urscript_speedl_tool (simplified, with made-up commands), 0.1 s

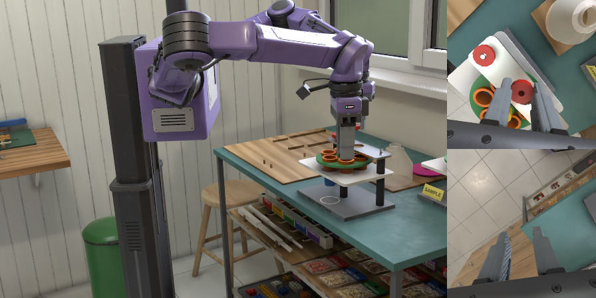R 239 368 1113, 0 100 -1, 3 1 100, 32. L 356 421 1514, 0 100 1, 91 1 -42, 29. Base. Camera 634, -2 30 95, 100 7 0

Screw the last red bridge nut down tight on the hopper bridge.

right: speedl(in_tool([0.000, 0.000, 0.000, 0.00, 0.00, 0.00]), a=5)
right: rq_move(169)
left: speedl(in_tool([-0.185, 0.139, -0.013, 0.01, 0.00, -0.25]), a=5)
left: rq_move(255)
set_base([0.000, 0.000, 0.00])
